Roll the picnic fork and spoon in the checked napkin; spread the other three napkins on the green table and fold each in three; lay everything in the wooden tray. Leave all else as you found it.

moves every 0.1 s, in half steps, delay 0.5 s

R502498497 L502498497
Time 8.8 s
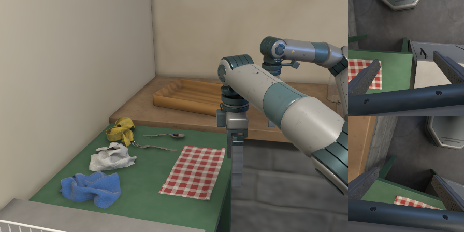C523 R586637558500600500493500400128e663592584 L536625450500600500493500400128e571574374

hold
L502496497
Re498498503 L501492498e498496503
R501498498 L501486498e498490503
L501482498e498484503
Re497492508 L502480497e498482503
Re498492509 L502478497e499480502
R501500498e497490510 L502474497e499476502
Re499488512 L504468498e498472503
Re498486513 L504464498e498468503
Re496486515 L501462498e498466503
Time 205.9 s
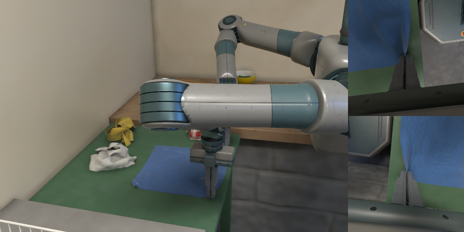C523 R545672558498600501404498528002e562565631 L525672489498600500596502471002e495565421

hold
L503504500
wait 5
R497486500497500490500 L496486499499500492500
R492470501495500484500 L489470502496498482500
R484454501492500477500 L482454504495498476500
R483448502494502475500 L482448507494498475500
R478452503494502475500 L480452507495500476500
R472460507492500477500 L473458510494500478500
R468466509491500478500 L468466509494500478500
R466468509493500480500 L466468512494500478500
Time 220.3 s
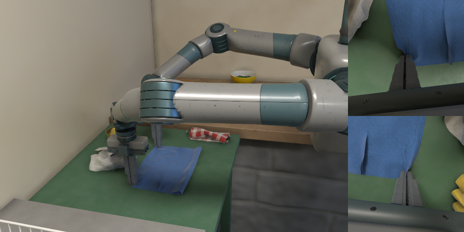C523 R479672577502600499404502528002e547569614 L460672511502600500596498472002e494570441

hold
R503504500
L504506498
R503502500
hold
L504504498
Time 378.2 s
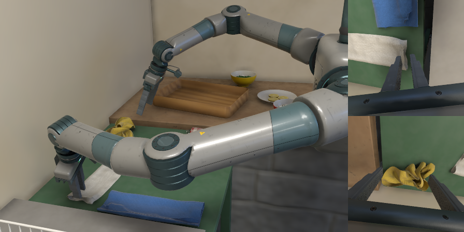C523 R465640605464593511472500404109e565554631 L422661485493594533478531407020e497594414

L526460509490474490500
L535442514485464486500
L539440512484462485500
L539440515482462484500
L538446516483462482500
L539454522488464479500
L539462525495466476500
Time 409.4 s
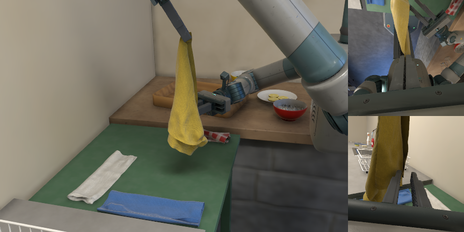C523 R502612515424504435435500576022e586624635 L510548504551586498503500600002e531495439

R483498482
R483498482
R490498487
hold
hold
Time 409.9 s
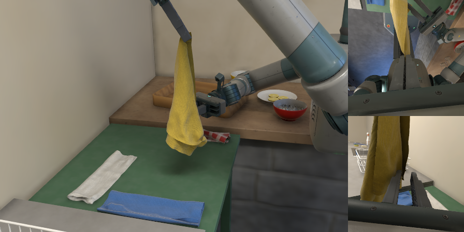C523 R497612511425504435434500576022e580625631 L510549504551586498503500600002e531495439

hold
hold
hold
hold
hold
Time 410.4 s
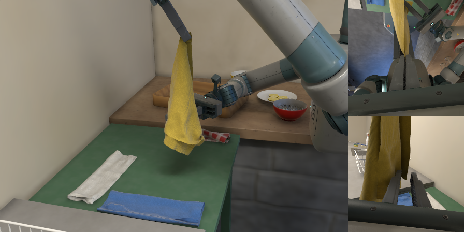C523 R494612508424504435435500576022e577625629 L510549504551586498503500600002e531495439

hold
hold
hold
hold
hold
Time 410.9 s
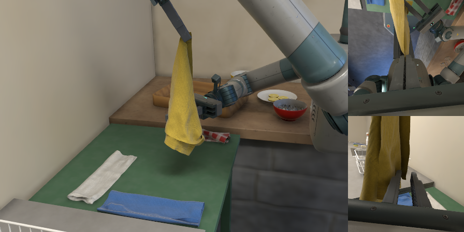C523 R494612508424504435435500576022e577625629 L510549504551586498503500600002e531495439

hold
R501490498
R500480500
R499474502
R499474502
R499490502
R500510500
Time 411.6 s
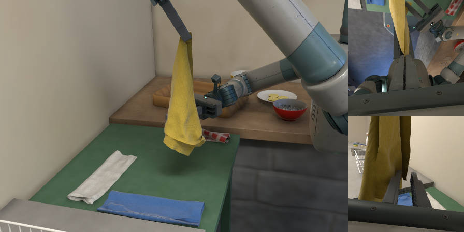C523 R494612508424504435435500576022e577625629 L510549504551586498503500600002e531495439

R499524502
R499528502
R496516502
R497504500
R498494499
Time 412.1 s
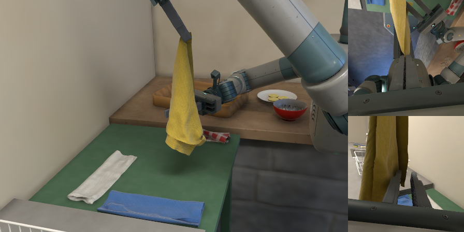C523 R494608509424504435435500576022e576622630 L510549504551586498503500600002e531495439

hold
R501496498
hold
hold
R501494498500492500500
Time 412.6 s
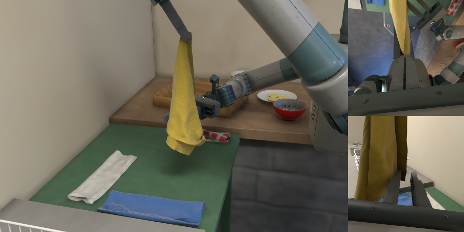C523 R493613509424504435435500576022e577625629 L510549504551586498503500600002e531495439

R501490496500484500500
R500486497500478500500
R500486497500476500500
R501484496500474500500
R501486496500474500500
R501494496500476500500
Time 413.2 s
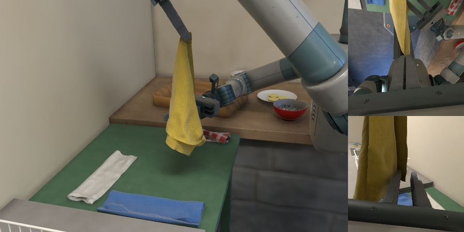C523 R493612509426504433433500574022e577622631 L510549504551586498503500600002e531495439

R501504496500476500500
R501510496500476500500
R500512497502476501500
R501514496502476501500
R501512496500476500500
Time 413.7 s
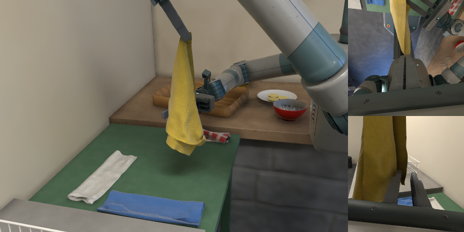C523 R492609509439504421421500561022e575610635 L510549504551586498503500600002e531495439

R501508496500478500500
R501500496500480500500
hold
hold
hold
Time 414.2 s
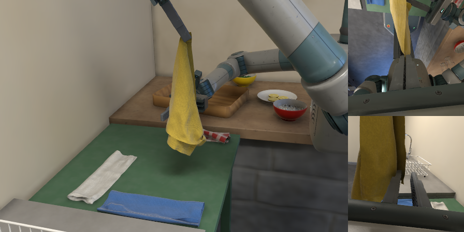C523 R492612508453504412412499547022e572601636 L510549504551586498503500600002e531495439

R502498497
hold
hold
R500498493501498498478
R501498488501496498500
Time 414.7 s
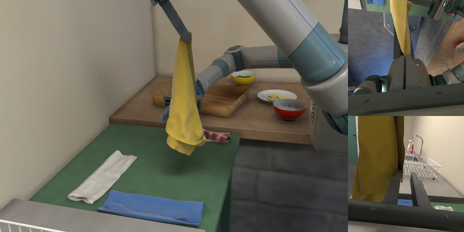C523 R492612508463503407407500537022e570597635 L510549504551586498503500600002e531495439

R502498487
R504498491
hold
hold
hold
hold
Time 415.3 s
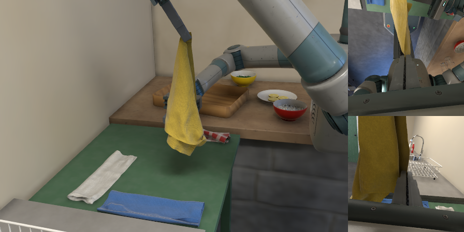C523 R492612507464504407407500536002e568595634 L510548504551586498503500600002e531495439

hold
hold
hold
hold
hold
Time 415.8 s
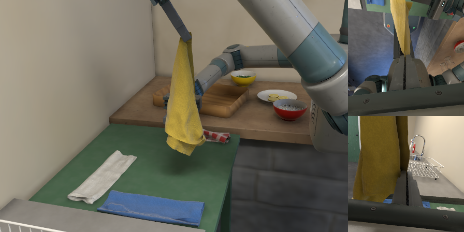C523 R492612506465504407407500535002e568595634 L510549504551586498503500600002e531495439

R508498506503500500500 L502498497499510502500e481516506
R514496515507500498500 L502496494500522503500e471526508
R518494523510498497500 L502496491500532503500
R520496527512498497500 L502496491502536501500
R521494526512498497500 L502496491502536501500
R520494527512498497500 L502496491502536501500
R520494527511498496500 L502494491500536503500e503500532
R521494526511498496500 L502494491500536503500e520484540
R521494526512498494500 L502494491500536503500e533474545
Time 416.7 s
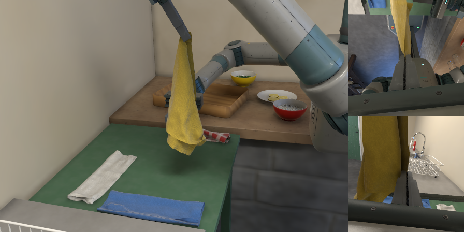C523 R494612509465509407406500535002e570589637 L510548503549587491518500598002e528498440

R522492527514498495500 L502496491500536503500e536472545
R526490529515498494500 L503496490502538504500e529480534
R528486529516498495500 L503498490502540504500e519488524
R527484530518498493500 L502498487504542505500e509494512
R529482532519498494500 L504498488503542502500e504498505
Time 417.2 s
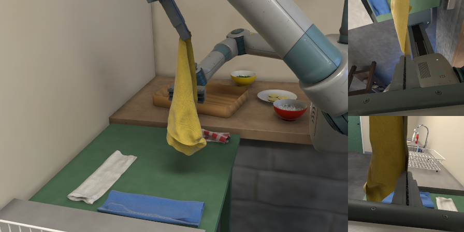C523 R498611515466517407406500534002e574577641 L510547502544588480543500590002e530496446

R532482531519498494500 L505498486505542504500e503498500
R532480531519496494500 L505498486503540502500e501498496
R532480531519496494500 L506498489505542504500e502498494
R532480531520496493500e526402482 L506498489503542502500e502498494
R533480533520498493500e530406480 L504500488505542504500e509492494
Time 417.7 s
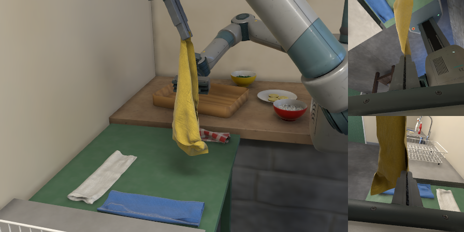C523 R502609522468527409406500533002e577564642 L510547500535589470565500576002e535493449

R532478534520498493500e531408478 L504502488505540504500e512492491
R535476534520498493500e535408474 L505506486506540502500e508492483
R536472535523498492500e537408471 L507510488509540502500
R537470538524498491500e540412470 L507514488509540502500
R535468539527498490500e544418471 L507516488509540502500
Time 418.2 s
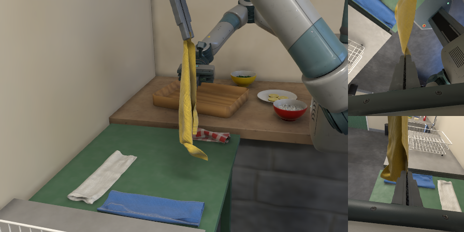C523 R509605530471542414405499531002e585541641 L511547498522590463586500551002e537491448

R537468541527498490500e545426474 L507518488509540502500
R537468541526498492500e545434474 L506520489509540502500
R538468539526498492500e544442475 L508522489510540500500
R539468537526498492500e544448475 L509526492510538500500
R538470536529498492500e539450475 L510530490510534500500
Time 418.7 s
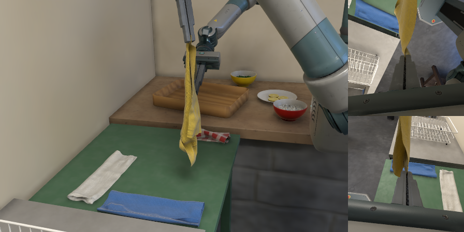C523 R516600537475555420405500530002e592526637 L511549497511592463596499526002e538489443

R537470533530500490500e536452472 L513536492510528500500
R539470532532500491500e533454470 L513544492511524498500
R539470532533500490500e530460470 L516548495511522498500
R540468530532500491500e528464473 L516552495511522498500
R540470527530500490500e522468474 L518554496510520497500
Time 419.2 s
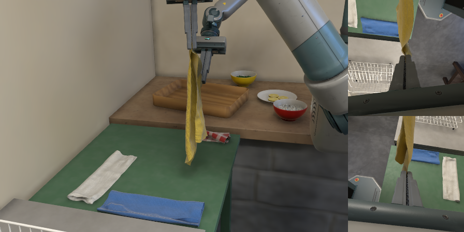C523 R524593547480572433404500529002e605510631 L513555495499595469600499495002e537490434

R540470523530500490500e518472476 L521560498510516497500e465532473
R540472520530500490500e512476477 L524564498510512497500
R537472518530500490500e506480479 L524562498510508497500
R533476513527498490500e502482481 L523556500510506497500
R527480508519498494500e496494492 L518542499
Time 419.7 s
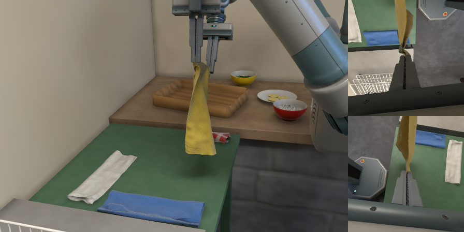C523 R531587553484585449404500529002e612502626 L515564494495597475598500480002e535493428

R519488504e496504502 L514530498
R512492501e496508509
Re495506506 L506506499
R504498498500500500500
hold
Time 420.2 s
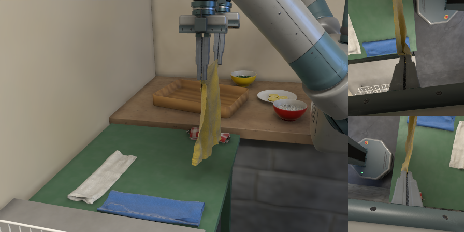C523 R539581558491595469404500529002e616497621 L520578494495598483596500472002e529498422

hold
hold
R501498498
hold
hold
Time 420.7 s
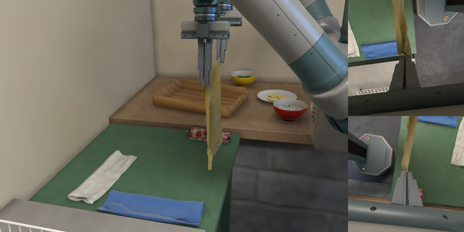C523 R540581558491595471404500529002e616497623 L521580495496598483596500472002e528499422

hold
hold
hold
hold
hold
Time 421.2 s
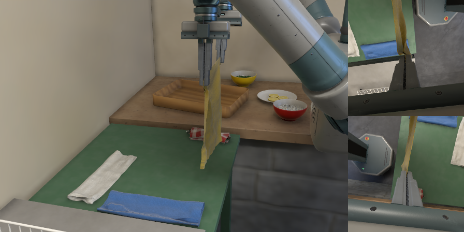C523 R540581558491595471404500529002e616497622 L521580494496598483596500472002e528499422

hold
hold
hold
hold
hold
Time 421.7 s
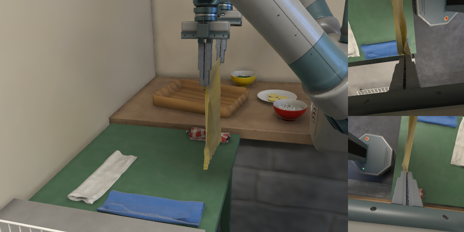C523 R540581558491595471404500529002e616497622 L521580494496598483596500472002e528499422

hold
hold
hold
hold
hold
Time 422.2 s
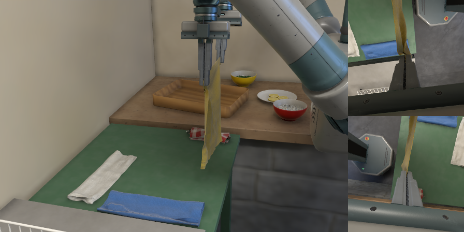C523 R540581558491595471404500529002e616497622 L521580494496598483596500472002e528499422

hold
hold
hold
hold
hold
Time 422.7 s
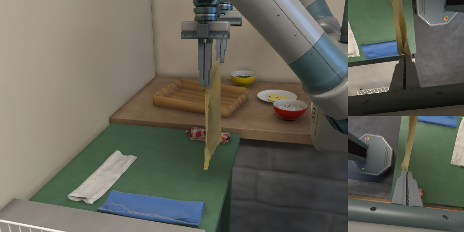C523 R540581558491595471404500529002e616497622 L521580494496598483596500472002e528499422

hold
R526508492499500494500e494522521 L526510489498500496500
R550518487497500490500e493542542 L547522481497500490500
R569528485495500486500e492560557 L568530473495502486500
R574530485495500484500e491564558 L572532474496500485500
R570534487495500484500e486564552 L569538475495500484500
R562540487495500484500e479562547 L561542476495500484500
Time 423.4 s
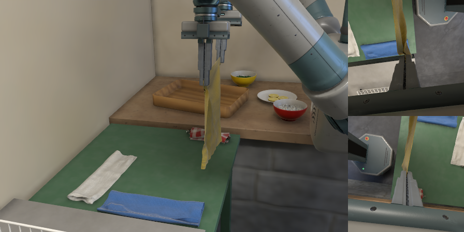C523 R540581558491595471404500529002e616497622 L521580494496598483596500472002e528499422

R548550489495500486500e472564544 L547554478496500485500
R536562492497500488500e467560537 L535564484497500488500
R522574494497500490500 L521574488497500490500
R515580496499500492500 L513580492496500492500
R510582497498500493500 L509584494498500493500
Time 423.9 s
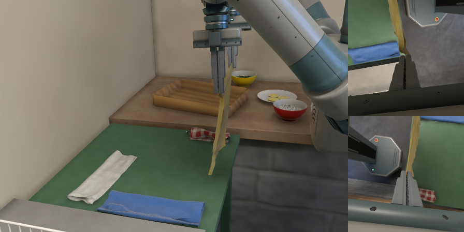C523 R552586556499595468405509529002e615508632 L533586490503598481596491472002e528500421

R508584499499500492500e456554519 L508586493498500493500
R507584498498500493500 L508586493498500493500
R507584498499500492500 L505586494498500493500e461548528
R503582500498500493500e455564516 L501584496498500493500e461550528
R498580503499500492500e454566515 L495580496498500493500e462552527
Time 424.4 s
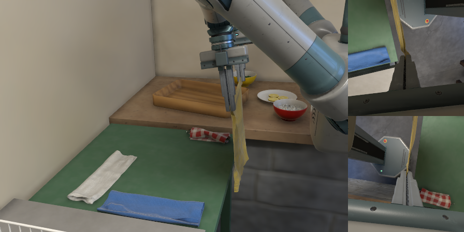C523 R559601554508594466406518528002e608521640 L540601488513597478594481472002e520507424

R486574505500502493500 L486574499496500492500e462554524
R476568509500504493500 L475568504496500492500e464556525
R464562511500504493500 L465564506498498493500e466556522
R458558513500506493500 L457560507498498493500
R454556515500506493500 L453558509498498493500
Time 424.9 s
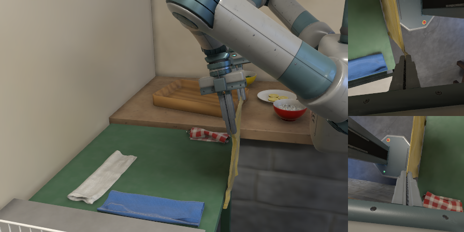C523 R560617554513592464407524528002e601530643 L541617487518596477593476473002e513515428

R451556515500506493500e455552496 L450558510496500495500
R451556515500506493500e459566501 L450558510496500495500
R451556515500506493500e456560495 L452556511496500495500
R450554517500506493500 L449554511495498494500
R447550517500506493500 L446552512496498495500
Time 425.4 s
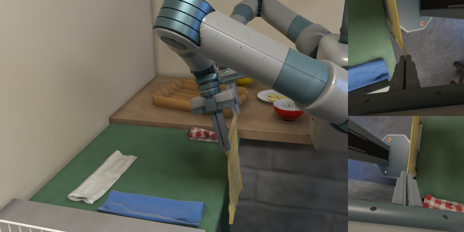C523 R555632556517591463409530530002e592540644 L536632489524594475592470474002e506526433

R444546518502506494500 L442548511498498496500
R441542518502506497500 L438544513
R437536520504508498500 L434538515499498502500e488540526
R433532522504508501500 L432534517e490538530
R430532523504508501500 L432532517e492536534
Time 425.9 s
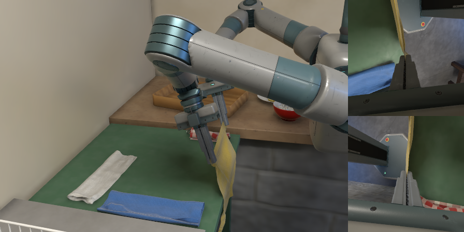C523 R544645559522590461413536534002e582552642 L524645492530592473590463476002e500540437

R430532523504508501500 L431534515498498503500e492540534
R430532523504508501500 L429534514e492542534
R430530523504508501500 L428532516e492544534
R432528521504508501500 L430530517499498502500e493544535
R430526523506508499500 L430528517
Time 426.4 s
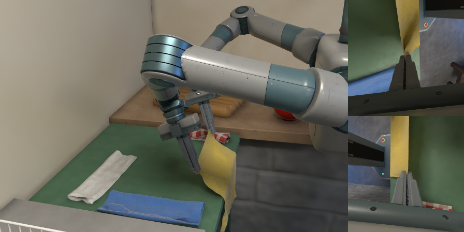C523 R531653563522589461416538539002e574558639 L511653496532591473590462478002e497549442

R428524523506508502500 L428526516498498503500
R428520523506508502500 L427522517
R428516523506510502500 L425518516499498504500
R428514523506510502500e458518463 L425516516499498504500
R426512525506510502500e459516461 L425514516
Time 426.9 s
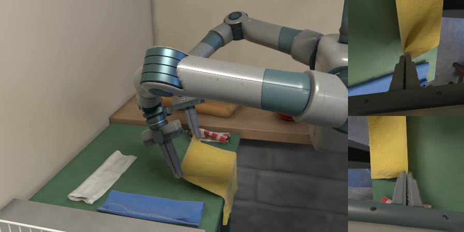C523 R518659567521590462418537543002e568562635 L498660500532591473590462479002e496555446

R426512525505508504500 L425514516498498506500e501562548
R425512523506508505500 L425514516
R425512523506510505500 L425514516498498506500
R425512523506510502500 L425514516
R430510523506510502500 L431512515499498504500
